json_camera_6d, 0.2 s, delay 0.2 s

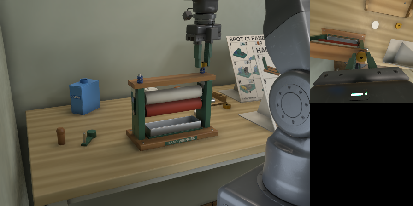R 153 -128 973, 0 95 32, 80 -19 57, 31. Base. Camera 1230, 0 -95 -32
{"arm": {"position": [0.153, -0.128, 0.973], "rotation": [-0.604, -0.251, 0.756, 0.797, -0.192, 0.573], "gripper": 0.031}, "base": [0.000, 0.000, 0.000]}

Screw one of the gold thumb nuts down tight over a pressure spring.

{"arm": {"position": [0.153, -0.129, 0.973], "rotation": [-0.588, -0.257, 0.767, 0.809, -0.188, 0.557], "gripper": 0.041}, "base": [0.000, 0.000, 0.000]}
